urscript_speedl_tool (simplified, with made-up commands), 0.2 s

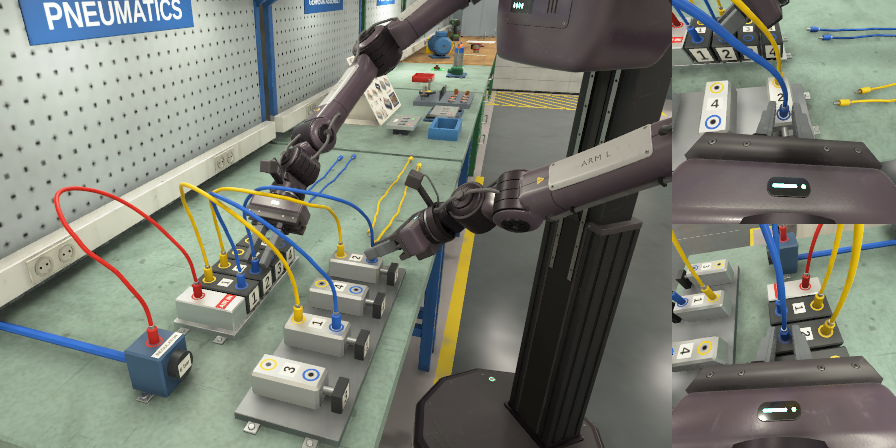R -143 436 760, -33 57 -75, -92 -1 40, 22. L 72 433 787, -71 58 40, 50 1 87, 22. Base. Camera 510, 0 43 90, 100 0 0

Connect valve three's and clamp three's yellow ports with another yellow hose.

right: speedl(in_tool([0.000, 0.001, -0.009, 0.00, 0.00, 0.00]), a=5)
right: rq_move(204)
left: speedl(in_tool([-0.002, 0.000, -0.012, 0.00, 0.00, 0.00]), a=5)
left: rq_move(192)
set_base([0.000, 0.000, 0.00])
